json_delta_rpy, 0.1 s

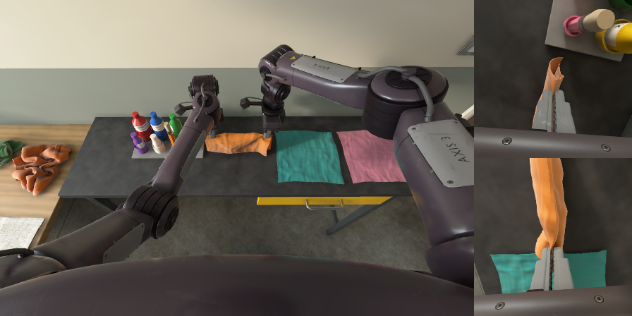R 609 -111 973, 0 0 -100, 100 1 0, 2. L 607 89 973, 0 0 -100, 99 14 0, 2. Base. Head 0 57. Camera 128 -1 1569, 53 0 -85, 0 -100 0

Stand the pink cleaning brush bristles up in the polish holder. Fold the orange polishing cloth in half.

{"right": {"position": {"x": -7.5, "y": 0.1, "z": -5.3}, "rotation": {"roll": 0.0, "pitch": -1.1, "yaw": 0.1}, "grip": 0.04}, "left": {"position": {"x": -7.4, "y": -0.1, "z": -5.4}, "rotation": {"roll": 0.0, "pitch": -1.1, "yaw": 0.0}}}
